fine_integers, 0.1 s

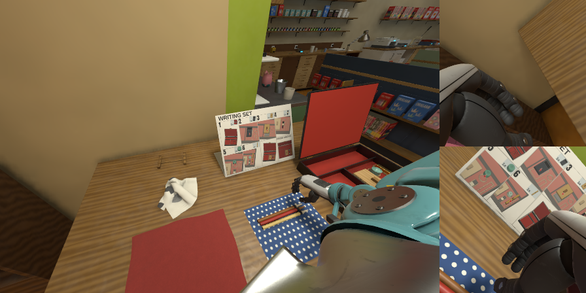R 220 -478 885, 20 -6 -98, 95 -25 20, 19, tips 14 30 124, 21 64 125, 4 64 125. L 415 359 1006, 1 0 -100, -99 13 -1, 23, tips 15 -28 124, 21 -66 125, 4 -66 125. Base. Head -36 39. Camera 136 -51 1377, 63 -45 -63, -58 -81 0
21957,-47791,88513,23561,18104,1837,1864,1441,3022,12380,2075,6372,12511,370,6399,12502,41469,35888,100574,-20698,23542,-64,2292,1461,-2775,12411,2150,-6559,12497,391,-6574,12533,0,0,0,-6200,6801

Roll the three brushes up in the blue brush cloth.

23284,-46277,88513,23488,18201,1854,1895,1458,3073,12381,2073,6379,12510,372,6339,12501,41519,35950,100525,-20705,23549,-71,2291,1443,-2773,12428,2147,-6566,12495,311,-6579,12466,-609,-1011,-78,-6174,6806
